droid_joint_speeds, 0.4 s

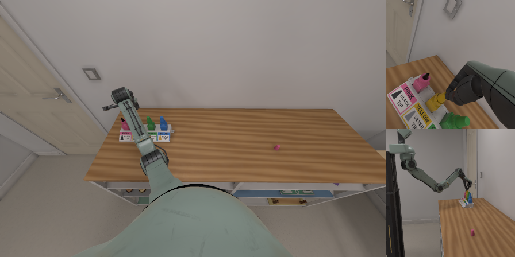R joints -37 45 79 -8 -87 11, 675 440 171, 1 1 -100, 91 41 1, 0, tips 19 50 149, 22 64 150, 8 53 78, -13 51 69. Torso joints 663. Base. Head 5 50. Camera 102 3 759, 64 5 -77, 8 -100 0

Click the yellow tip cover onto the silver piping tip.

[0.00, 0.04, 0.11, 0.00, -0.14, -0.02, 1.00, 0.000, 0.000, 0.000, 0.000, 0.000, 0.000, 0.000, 0.000, 0.000, 0.000, 0.000, 0.000, 0.001, 0.000, 0.000, 0.000, 0.00, 0.00]
